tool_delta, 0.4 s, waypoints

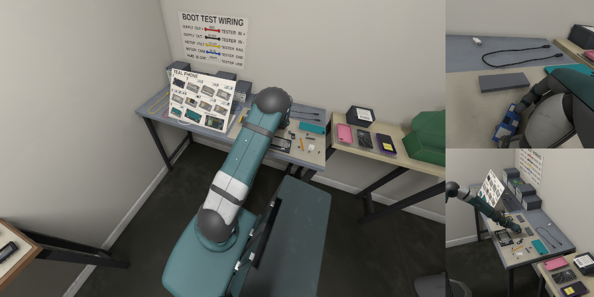R 329 661 727, -20 88 44, 91 0 42, 25, tips 15 19 124, 15 74 125, 6 44 74. Base. Head -59 50. Camera 1540, 0 77 64, 100 0 0

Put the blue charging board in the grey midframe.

R505502497500500500529t500480500i500520500m500500501 B500500500 E500500
